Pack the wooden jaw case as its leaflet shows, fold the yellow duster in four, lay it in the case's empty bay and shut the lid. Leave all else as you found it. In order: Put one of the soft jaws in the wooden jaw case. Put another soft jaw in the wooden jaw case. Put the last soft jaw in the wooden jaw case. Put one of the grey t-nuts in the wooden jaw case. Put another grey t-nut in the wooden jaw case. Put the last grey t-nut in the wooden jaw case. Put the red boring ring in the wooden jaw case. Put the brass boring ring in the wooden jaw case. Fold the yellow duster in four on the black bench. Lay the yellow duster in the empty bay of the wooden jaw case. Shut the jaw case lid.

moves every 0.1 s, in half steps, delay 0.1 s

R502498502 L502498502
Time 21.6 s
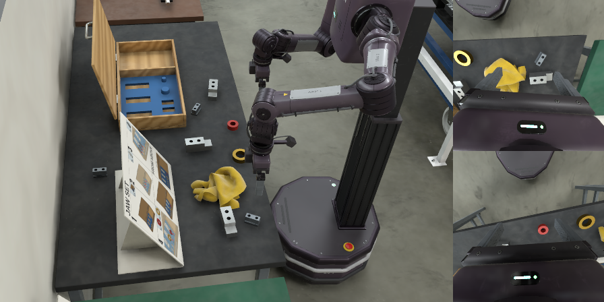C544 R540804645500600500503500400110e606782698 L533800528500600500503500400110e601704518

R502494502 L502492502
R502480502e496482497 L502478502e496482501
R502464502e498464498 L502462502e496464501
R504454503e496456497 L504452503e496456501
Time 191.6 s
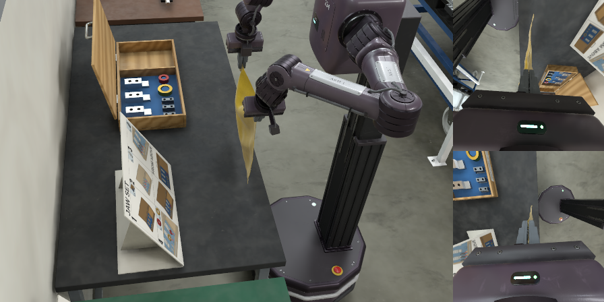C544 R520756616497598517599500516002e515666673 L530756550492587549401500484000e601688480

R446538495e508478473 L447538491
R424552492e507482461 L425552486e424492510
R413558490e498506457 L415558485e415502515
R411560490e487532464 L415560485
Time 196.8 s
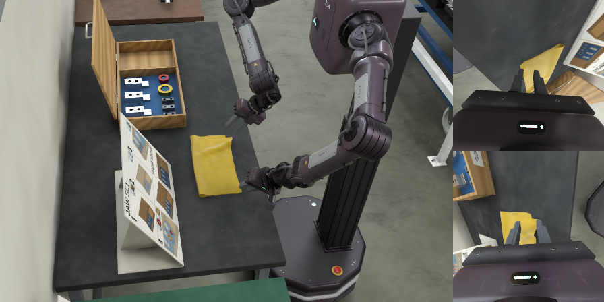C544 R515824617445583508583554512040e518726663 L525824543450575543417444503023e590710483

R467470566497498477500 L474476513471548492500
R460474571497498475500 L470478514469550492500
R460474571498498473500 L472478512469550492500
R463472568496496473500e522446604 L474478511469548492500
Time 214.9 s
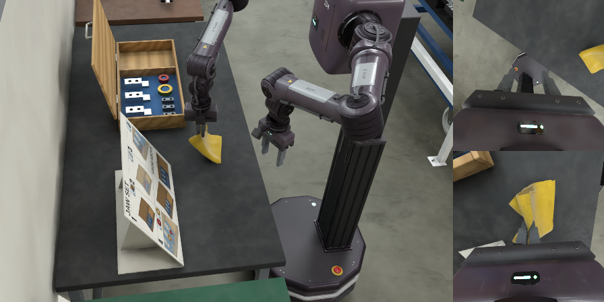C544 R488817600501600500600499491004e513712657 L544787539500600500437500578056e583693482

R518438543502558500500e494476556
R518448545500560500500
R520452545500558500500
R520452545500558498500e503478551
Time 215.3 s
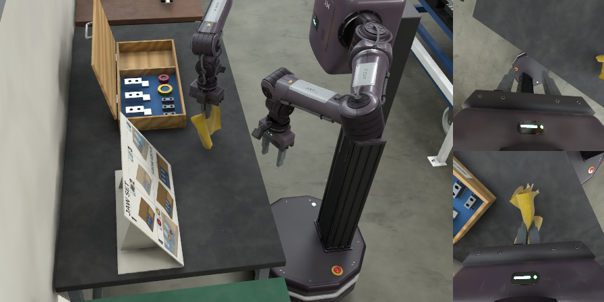C544 R492804609499600500586501450004e511707673 L544787539500600500437500578056e583694482

R518452545500558498500e502462545
R520454545500558500500e503454541
R520456543500558500500e505456537
R519458541500554498500e507462535
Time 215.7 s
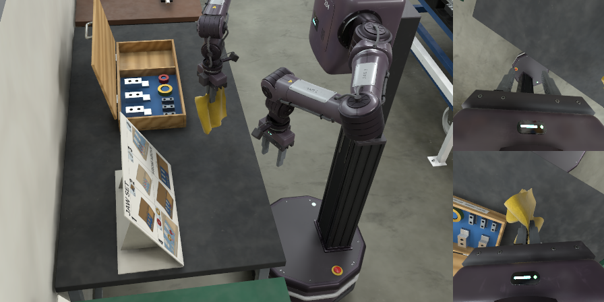C544 R496793618499600500556500417004e512700684 L544787539500600500437500578056e583694482

R517460539500550498500e509474536
R514468532500542500500e508482531
R511474524500532500500e507480521
R508482517500522500500e505480511
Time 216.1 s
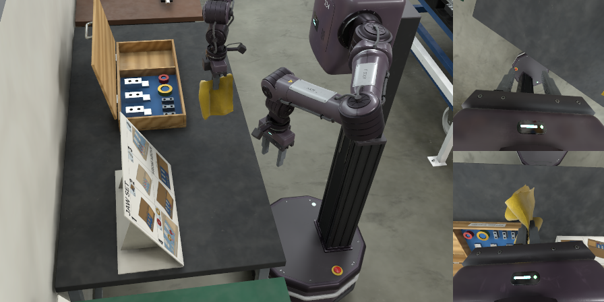C544 R499785625500600500524500403004e514693692 L544787539500600500437500578056e583694482

R506490513500514500500e503486506
Re500490498
hold
R502498500
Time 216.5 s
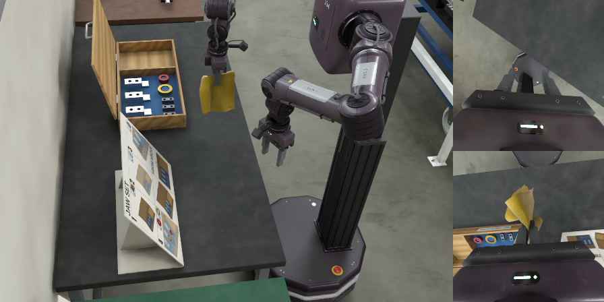C544 R499784627500600500516500401004e515689695 L544787539500600500437500578056e583694482

hold
hold
hold
hold
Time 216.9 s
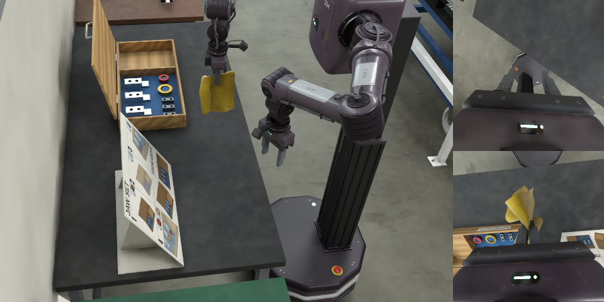C544 R499784627500600500516500401004e515689694 L544787539500600500437500578056e583694482

hold
hold
hold
hold
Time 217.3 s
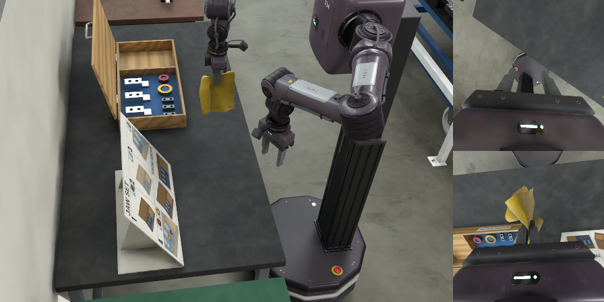C544 R499784627500600500516500401004e515689694 L544787539500600500437500578056e583694482

hold
B502497500
B507491500
B514483501
B521475501
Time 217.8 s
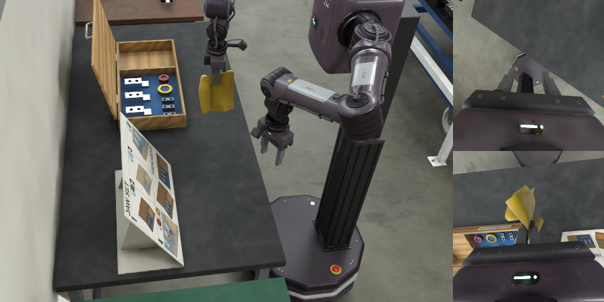C544 R498783628499600500516500401004e514689696 L542787541499600500437499578056e581694484

B527468500
B532462500
B536457501
B539453502
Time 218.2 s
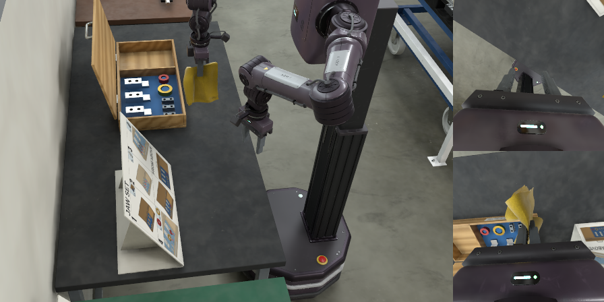C544 R482784642500600500516500401004e501689708 L526787554500600500437500578056e567694496

R506496501500500500500 B541451501
B543450501
B543450501
B541451501
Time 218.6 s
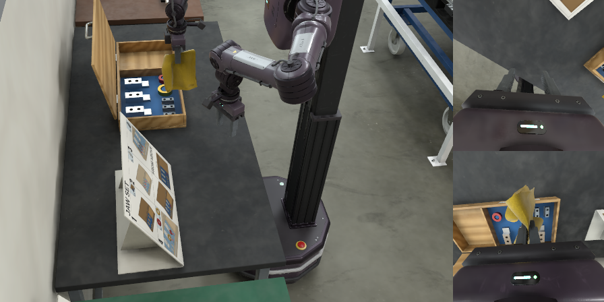C544 R461783661500600500517500401004e479689726 L505787573500600500437500578056e548694514

B538454501
B535458501
B532463501
B527469501
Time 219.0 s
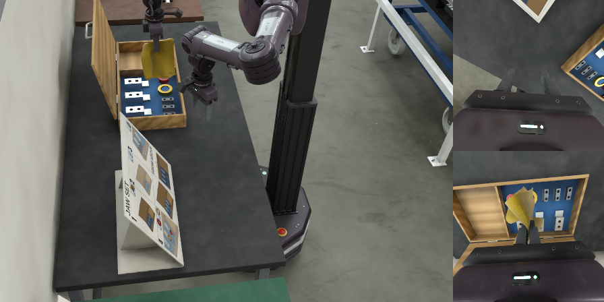C544 R441784678500600500517500401004e458689743 L486787590500600500437500577056e528694531

B520476500
B513483500
B507491500
hold
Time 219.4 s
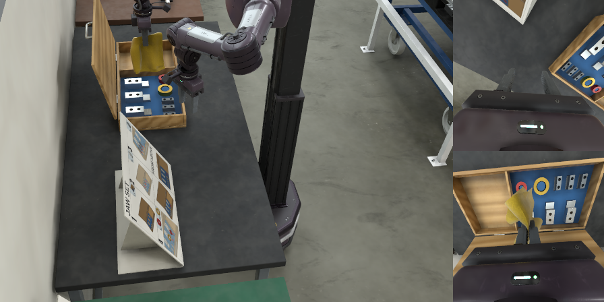C544 R431784686500600500517500401004e447689753 L476787598500600500436500577056e517694541

hold
R503498496
hold
hold
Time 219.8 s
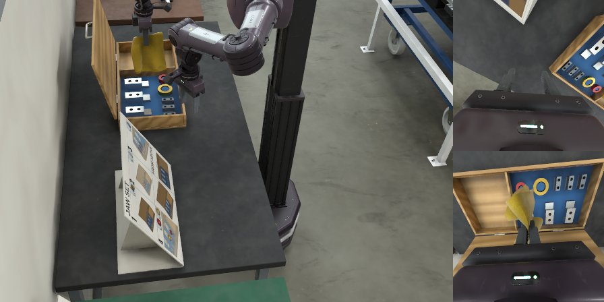C544 R432783685500600500517500401004e446689753 L477787597500600500436500577056e516694541

hold
hold
hold
hold
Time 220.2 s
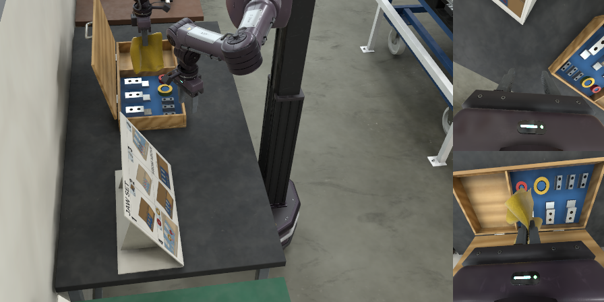C544 R431784686500600500517500401004e446689753 L476787598500600500437500577056e516694541

hold
hold
R500510514
R498522528
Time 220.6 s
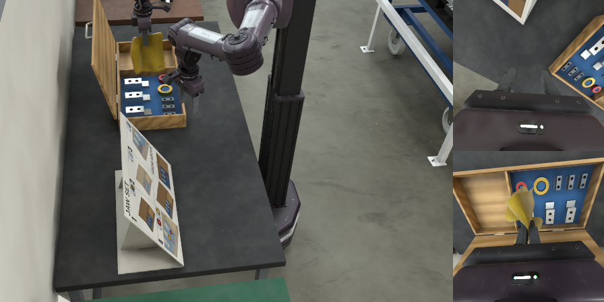C544 R431784685500600500517500401004e446689753 L476787598500600500436500577056e516694541

R497540550
R495556566500502500500
R494562574
R494562576
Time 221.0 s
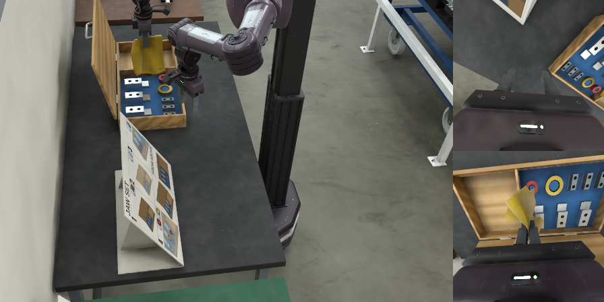C544 R430794697500600500516500401004e449693760 L476787598500600500437500577056e516694541

R494562574e523516537
R493562570
R491560565
R491558565
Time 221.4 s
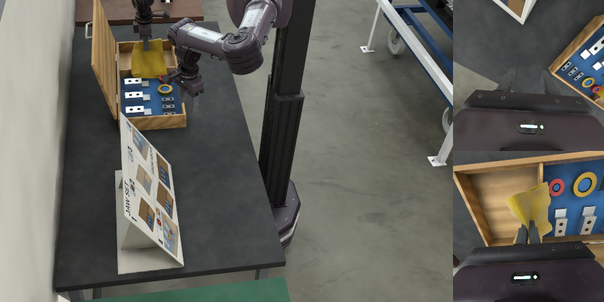C544 R428808713500600500516500401004e454698768 L476787598500600500436500577056e516693541

R492552559
R495548552
R496546544
R494544542e502512500
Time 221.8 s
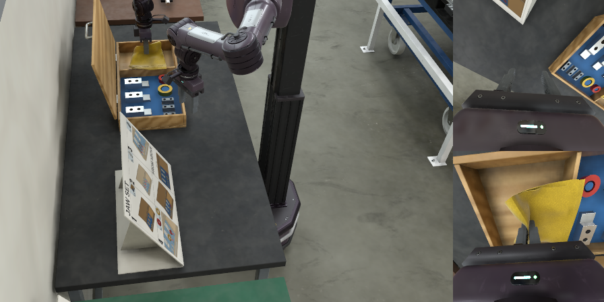C544 R426820725500600500516500401004e458702772 L476787598500600500437500577056e516693541

R497542538
R496536532
R499526524
R500516514500500502524
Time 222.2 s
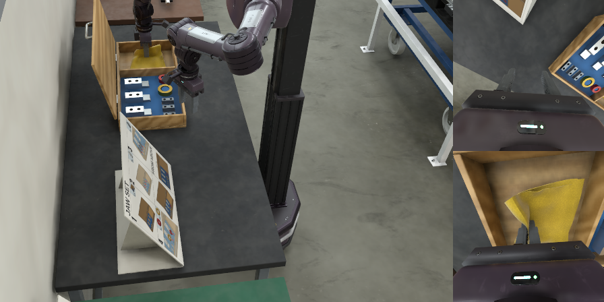C544 R425829733500600500516500401004e459706773 L476787598500600500436500577056e516694541

R501506506
hold
hold
hold
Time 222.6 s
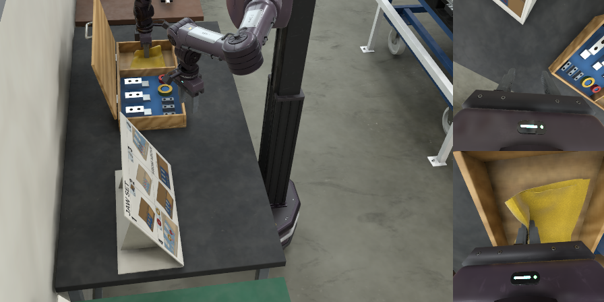C544 R424831734500600500516500401009e459707773 L476787598500600500436500577056e516694541

hold
R502496500
R502484500
R502468502
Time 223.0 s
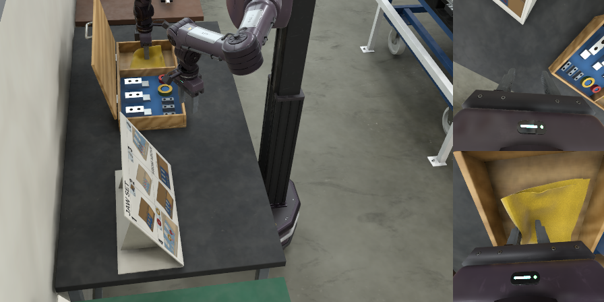C544 R424830734500600500516500401028e459707773 L476787598500600500436500577056e516694541

R502440502500498500500
R500418500500490500503e511460520
R499412492500472500500e506454513
R500414486500456498500
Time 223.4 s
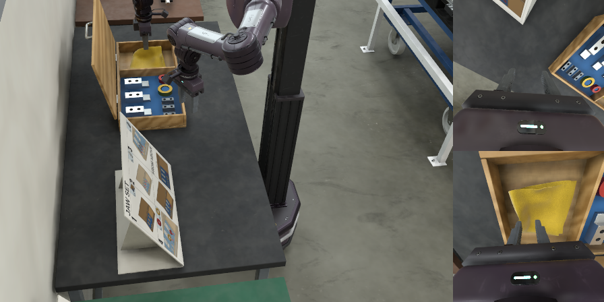C544 R424816734499600500522500403028e462700777 L476787598500600500436500577056e516694541

R500420484500448498500
R499426480500444500500
R498432482500446500500
R500440484500452500500
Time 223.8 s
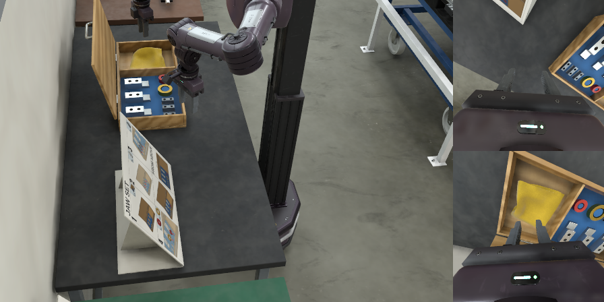C544 R423799730499600500559500419031e464692780 L476787598500600500436500577056e516694541

R502450488502462500500e495472493
R501460490502470500500
R501474492500480498500
R501484496500488498500
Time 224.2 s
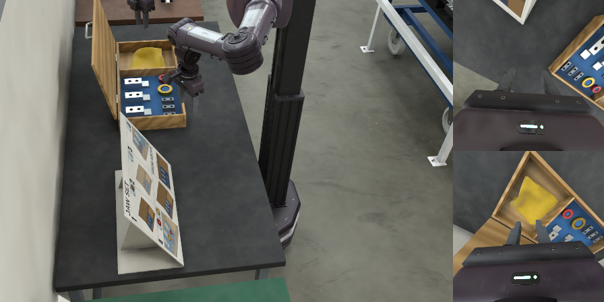C544 R423788728499600500579500438031e465686780 L476787598500600500437500577056e516693542

R500492498500494500500
hold
hold
R503510506500492500487
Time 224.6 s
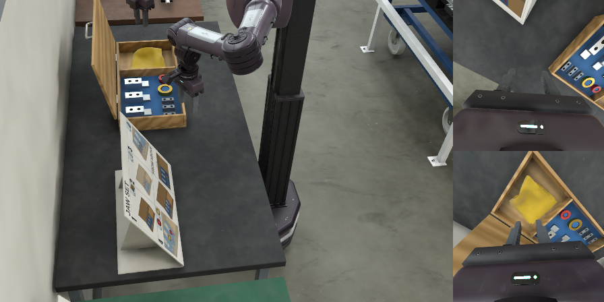C544 R423787727500600500581500442031e464686779 L476787598500600500437500577056e516694542

R503526510500480500500
R502546518500466500500e498522502
R501562524500454500500e498532502
R500572528500446502500e496538499
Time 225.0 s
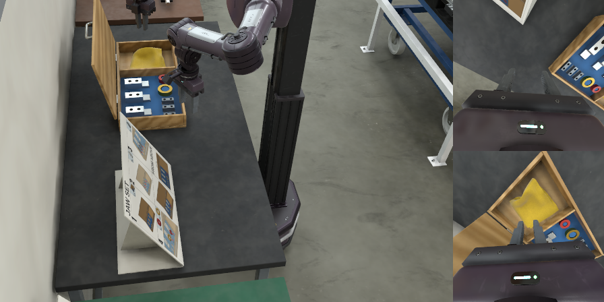C544 R423795730500600500591500459018e464688780 L476787598500600500436500577056e516693542

R500574528500444502500e499536496
R500570528500446500500e497532495
R502568527500450500500e493538491
R501566520500462502500e495538491
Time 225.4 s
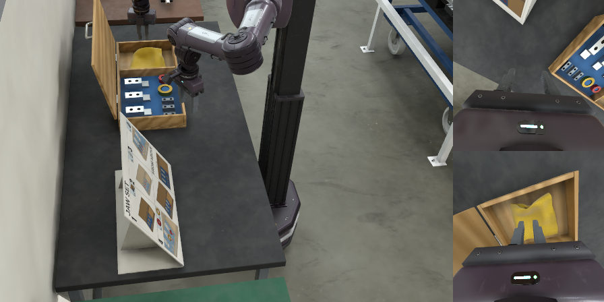C544 R422812736501600500600499499018e464696779 L476787598500600500436500577056e516694541

R500560516500476502500e488528484
R500550516500488500500
R500542518500494500500
R500536516
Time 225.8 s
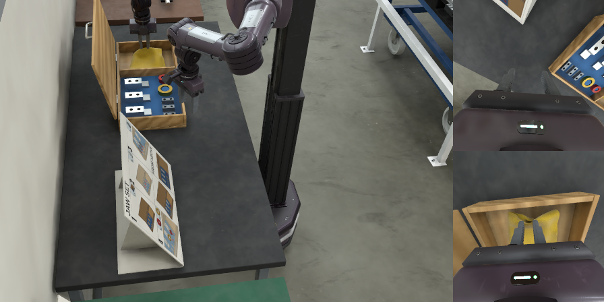C544 R422824740501600500599499516018e462702777 L476787598500600500436500577056e516694541

R502534514
R501526508
R501514506
R502494502e507510505
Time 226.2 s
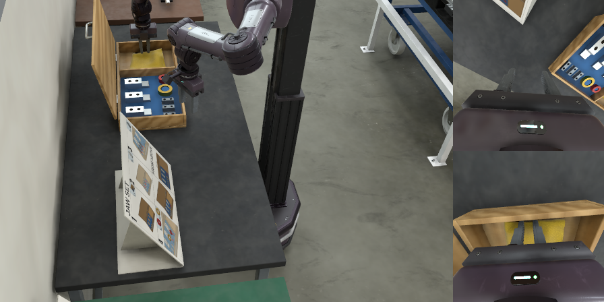C544 R422831743501600500599499516018e461706775 L476787598500600500437500577056e516694541

R502474502500502502497
R502446500500500500496
R501422496500500500500
R498412484
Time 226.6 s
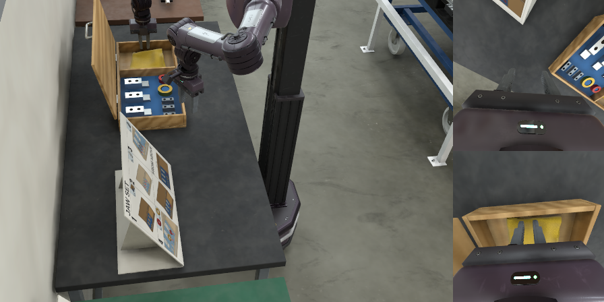C544 R421823743500600500599500516018e464705778 L476787598500600500436500577056e516694541

R500412474
R496410467500500498503
R497414465e491468495
R499422466
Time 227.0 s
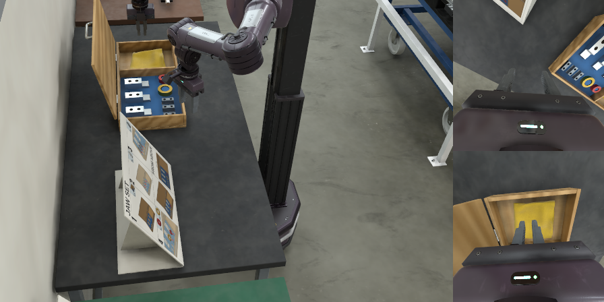C544 R420804737500600500599500516014e467698782 L476787598500600500436500577056e516694541

R498428469500500500500
R499442476
R500456482
R500470488
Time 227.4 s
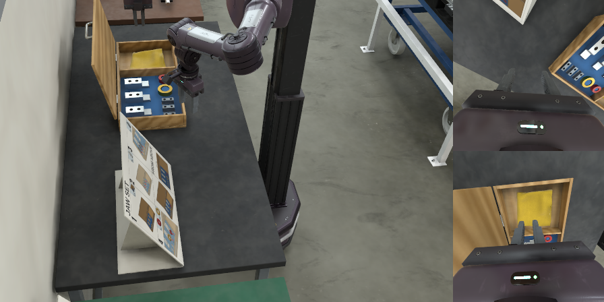C544 R420789731500600500599500516017e466692782 L476787598500600500437500577056e516694541

R501482494
R501490496
hold
hold
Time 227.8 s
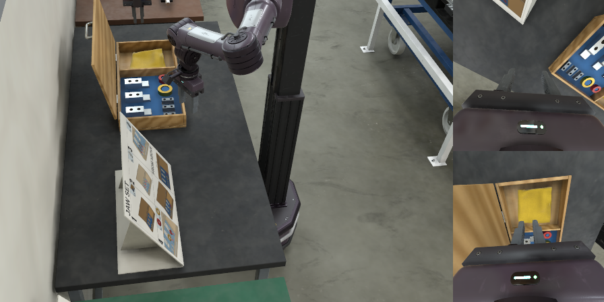C544 R419786730500600500599500516017e466691781 L476787598500600500437500577056e516694541

hold
R499486494
R492468485
R486442472e479460477
R481424461e473434464
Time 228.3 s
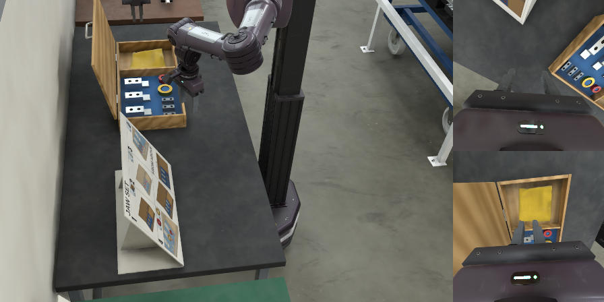C544 R418783728500600500599500516017e465690780 L476787598500600500436500577056e516694541

R474414454e470424452
R469416449e471430446
R459424442e466442435
R454440435e462448420
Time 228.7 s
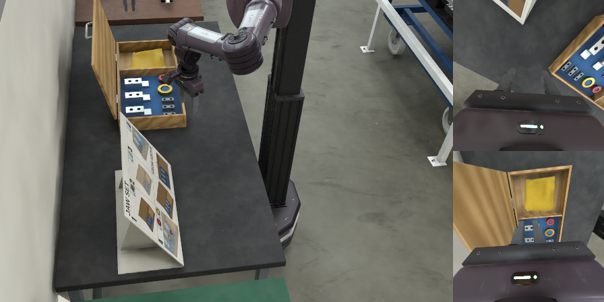C544 R412765718500600500599500516017e459675771 L476787598500600500436500577056e516694541

R445456428e460458408
R440472423e459478400
R438482421
R438488421
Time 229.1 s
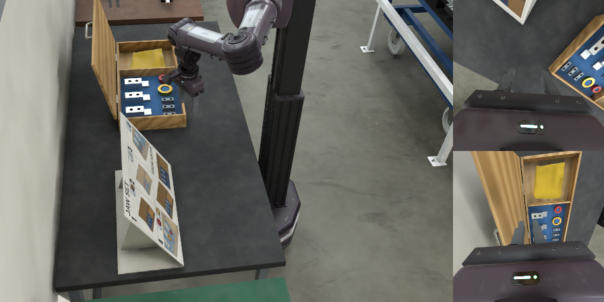C544 R400755702500600500599500516017e451666753 L476787598500600500437500577056e516694542

R439490425
R444494436
R451508459
R458520480
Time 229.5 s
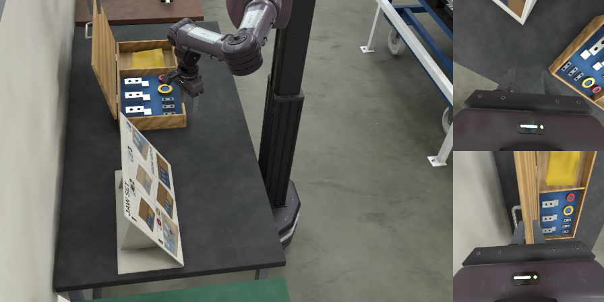C544 R386753685501600500599499516017e445668729 L476787598500600500437500577056e516694541

R470520496
R484512502
R495506503
hold
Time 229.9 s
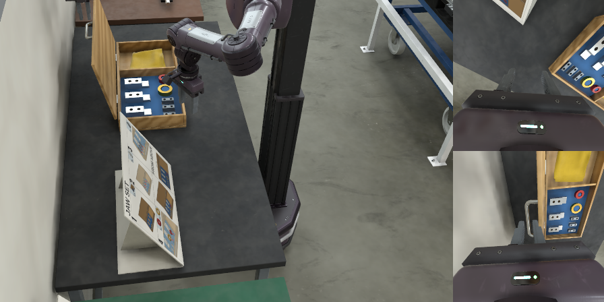C544 R378757682501600500599499516017e444674719 L476787598500600500436500577056e516694541

hold
hold
hold
R505500507
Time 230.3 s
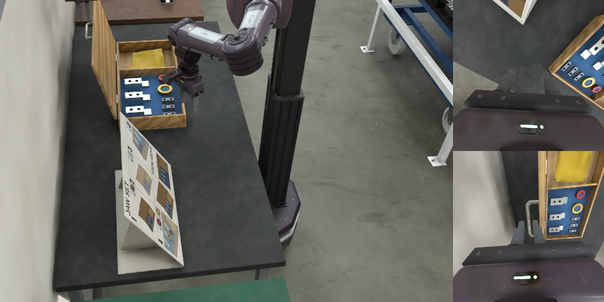C544 R378757682500600500599500516017e444674718 L476787598500600500437500577056e516694541

hold
hold
hold
hold
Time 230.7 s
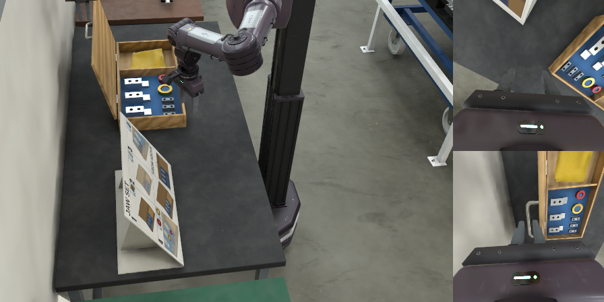C544 R378757682500600500599500516017e444674719 L476787598500600500436500577056e516694541

hold
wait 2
R503512505
R503524505
R505536505
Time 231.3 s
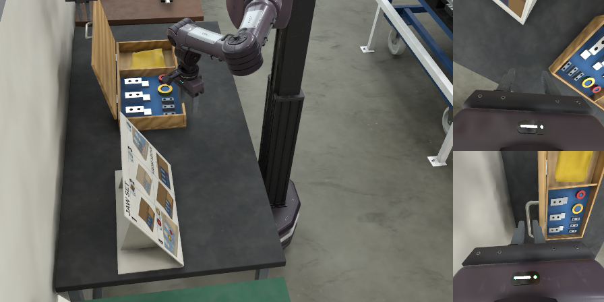C544 R378758682500600500599500516017e444674719 L476787598500600500436500577056e516694541

R503546505
R503546505
R503538505
R503524505
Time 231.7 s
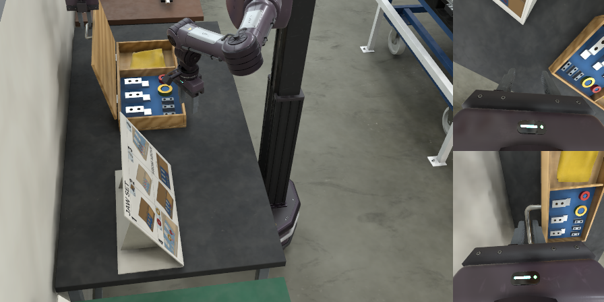C544 R378768683500600500599500516017e442679719 L476787598500600500437500577056e516694541

R506514503
R506506503
hold
hold
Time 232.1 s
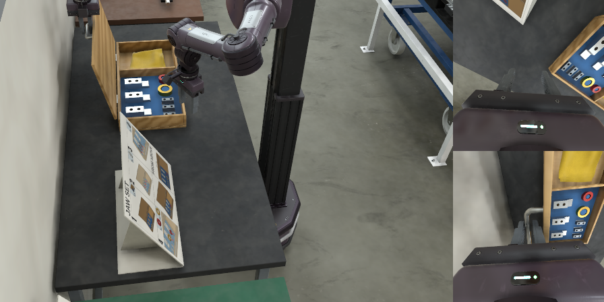C544 R378772683500600500599500516017e442682719 L476787598500600500437500577056e516694541

R503498505500500500496
hold
hold
hold
R504498503500500500497
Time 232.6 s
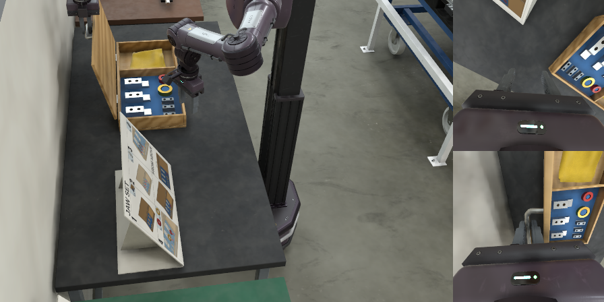C544 R378772683500600500599500516013e442682719 L476787598500600500436500577056e516694541

hold
R504500503500500500497
hold
hold
hold
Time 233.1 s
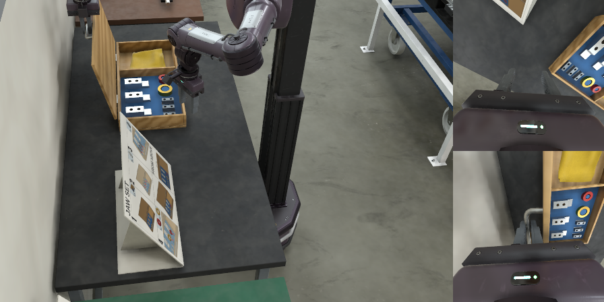C544 R378771683500600500599500515010e442682719 L476787598500600500437500577056e516694541

R518494504
R533490509e502478533
R561484512
R585480515
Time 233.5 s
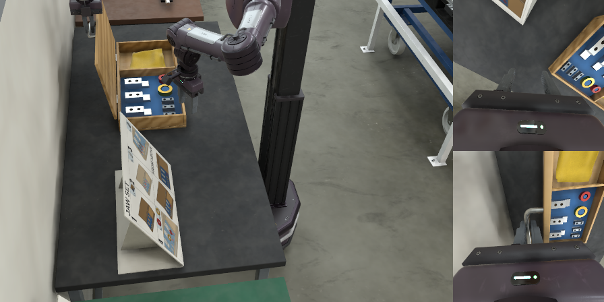C544 R382770683500600500599500515010e442679723 L476787598500600500436500577056e516694541

R599484517500498500500
R601492518
R601502518e516492561
R597510517e515496551
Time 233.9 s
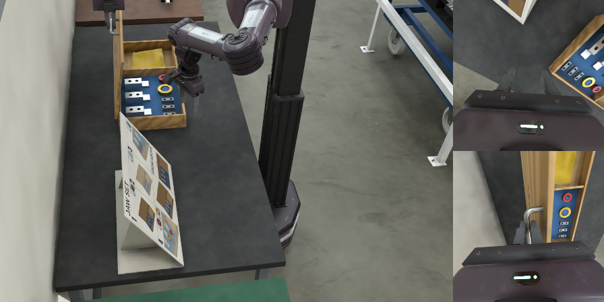C544 R403768687499600500599501515010e445674742 L477787598500600500436500577056e516694541

R595520517e512504542
R593528517e511510538
R591536516
R587542516
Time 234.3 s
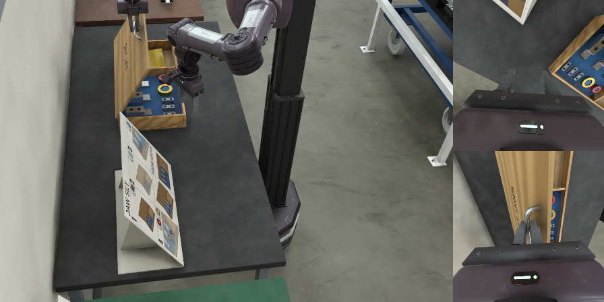C544 R424773690499600499599501515010e449674753 L476787598500600500436500577056e516694541

R583552515
R577558514
R569564513e494532499
R565570513e492532497
